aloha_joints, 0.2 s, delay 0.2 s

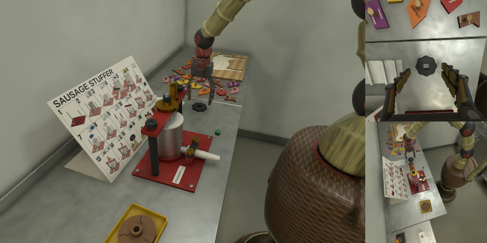R joints 17 25 32 81 0 41 -124, 616 -182 55, -1 0 -100, -96 -28 0, 90. Torso joints 261. Camera 185 618 560, 45 -68 -58, -83 -56 2
[0.304, 0.438, 0.566, 1.418, 0.006, 0.721, -2.159, 0.68, 0.261]

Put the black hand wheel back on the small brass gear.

[0.303, 0.468, 0.579, 1.407, 0.007, 0.691, -2.158, 0.68, 0.261]
